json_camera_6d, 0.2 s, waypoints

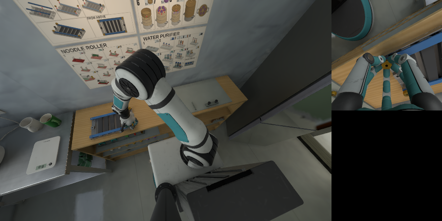R -261 108 848, 0 51 86, -41 -78 46, 20, tips 0 -18 146, 17 -5 146, 10 15 146, -11 14 146, -17 -6 147. Base. Camera 1631, 0 -51 -86
{"arm": {"position": [-0.261, 0.108, 0.848], "rotation": [-0.911, 0.356, -0.211, -0.413, -0.783, 0.465], "gripper": 0.020, "thumb": [0.000, -0.018, 0.146], "index": [0.017, -0.005, 0.146], "middle": [0.010, 0.015, 0.146], "ring": [-0.011, 0.014, 0.146], "little": [-0.017, -0.006, 0.147]}, "base": [0.000, 0.000, 0.000]}

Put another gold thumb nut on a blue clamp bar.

{"arm": {"position": [-0.261, 0.108, 0.849], "rotation": [-0.911, -0.352, 0.214, 0.412, -0.781, 0.470], "gripper": 0.005, "thumb": [0.000, -0.006, 0.139], "index": [-0.002, 0.002, 0.135], "middle": [0.001, -0.001, 0.135], "ring": [-0.001, 0.000, 0.137], "little": [0.002, 0.000, 0.136]}, "base": [0.000, 0.000, 0.000]}
